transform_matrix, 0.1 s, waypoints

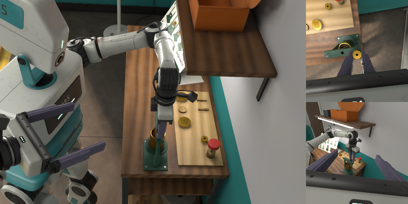R 330 -170 535, 46 85 -27, 87 -49 -7, 128. L 445 118 240, 0 0 -100, 39 -92 0, 27. Base. Camera 624 -578 1154, -21 65 -73, 93 37 7
right matrix: 0.189 0.869 0.457 0.330 0.201 -0.490 0.848 -0.170 0.961 -0.069 -0.268 0.535; gripper: 0.128
left matrix: 0.920 0.393 -0.004 0.445 0.393 -0.920 0.003 0.118 -0.003 -0.005 -1.000 0.240; gripper: 0.027
base: 0.000 0.000 0.000

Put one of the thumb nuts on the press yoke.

right matrix: 0.189 0.869 0.457 0.330 0.201 -0.490 0.848 -0.170 0.961 -0.069 -0.268 0.534
left matrix: 0.921 0.390 0.001 0.445 0.390 -0.921 0.000 0.118 0.000 0.000 -1.000 0.232; gripper: 0.000
